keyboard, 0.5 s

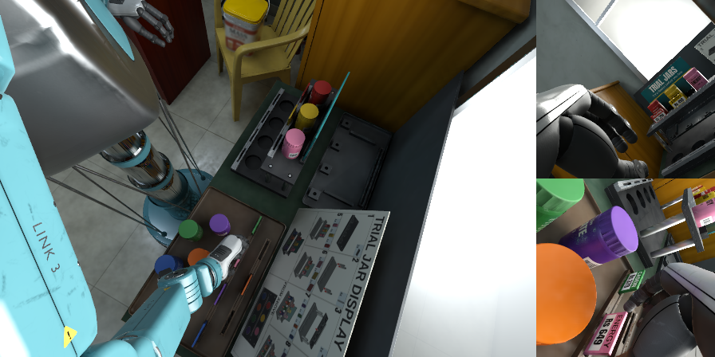R -28 679 31, 30 94 -16, 46 0 89, 42, tips 15 7 124, 15 86 125, 6 44 74. L -250 499 592, 65 75 -15, -73 67 17, 22, tips 15 -28 125, 21 -65 125, 4 -65 126. Base. Camera 1578, 7 93 36, 100 -7 0

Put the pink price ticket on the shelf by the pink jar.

R> f4 x12 thumb 0 10 0 index 0 -10 0
